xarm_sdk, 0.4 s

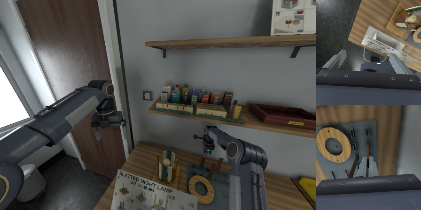R 606 -380 930, 0 0 -100, 93 -36 0, 4. L 457 185 1260, 0 0 -100, 0 -100 0, 110. Base. Camera 66 -5 1592, 91 -5 -41, -5 -100 0
right.set_servo_cartesian([605.5, -379.8, 930.2, 179.8, -0.2, 69.0])
right.set_gripper_position(31)
left.set_servo_cartesian([456.7, 185.3, 1260.3, -180.0, 0.1, 0.0])
left.set_gripper_position(850)
base.move(0.0, 0.0, 0.0)

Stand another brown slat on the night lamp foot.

right.set_servo_cartesian([615.5, -377.7, 960.0, 180.0, -0.2, 70.0])
right.set_gripper_position(0)
left.set_servo_cartesian([456.8, 185.2, 1260.3, -180.0, 0.1, 0.0])
